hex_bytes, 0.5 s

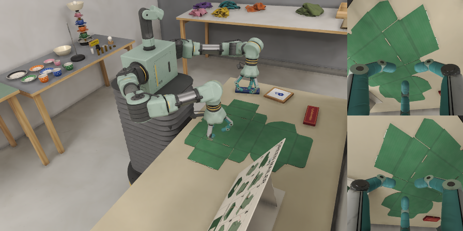R 127 741 899, 10 98 15, 53 -18 83, 43, tips 0 -30 133, 26 15 132, -26 15 132. L 336 740 1225, -10 98 -15, 54 18 83, 43, tips 0 30 132, 25 -14 133, -25 -14 133. Base. Camera 878, -5 58 82, 100 8 0

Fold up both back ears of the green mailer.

6327EA984800800800B1B80080080080080080080080080063483F980800800800B348008008008008008008008008007FF7FC7FF
